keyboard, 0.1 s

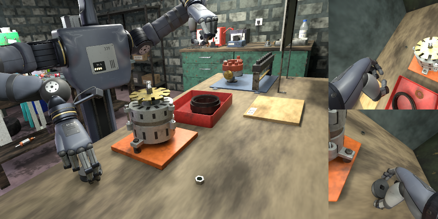R -229 326 444, 1 100 0, 55 0 -83, 70, tips 15 4 125, 24 89 126, 6 90 125, -10 40 66, -22 39 60. L 113 72 710, 0 100 -1, -40 1 92, 7, tips 18 -32 107, 18 -63 108, 6 -43 74, -10 -40 66, -21 -39 60. Camera 345, -3 37 93, 100 9 0

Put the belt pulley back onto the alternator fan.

R> x7 thumb 0 1 0 index 0 -1 0 middle 0 -1 0 L> x1
